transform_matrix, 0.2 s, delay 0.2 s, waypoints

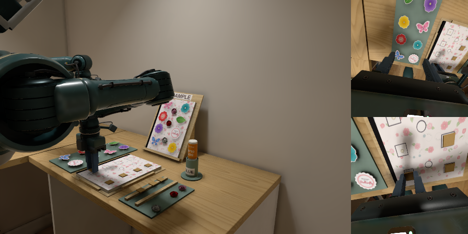R 331 38 31, 1 0 -100, 0 -100 0, 21. L 419 205 182, 0 0 -100, -1 -100 0, 72. Base. Camera -149 -717 419, 76 61 -23, 63 -78 2
right matrix: 1.000 -0.004 0.012 0.331 -0.004 -1.000 -0.002 0.038 0.012 0.002 -1.000 0.031; gripper: 0.021
left matrix: 1.000 -0.009 0.003 0.419 -0.009 -1.000 -0.002 0.205 0.003 0.002 -1.000 0.182; gripper: 0.072
base: 0.000 0.000 0.000

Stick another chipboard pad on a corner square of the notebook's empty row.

right matrix: 1.000 -0.005 0.014 0.332 -0.005 -1.000 -0.001 0.037 0.014 0.001 -1.000 0.018; gripper: 0.018
left matrix: 1.000 0.000 0.000 0.420 0.000 -1.000 0.000 0.205 0.000 0.000 -1.000 0.182
base: -0.001 0.000 0.000
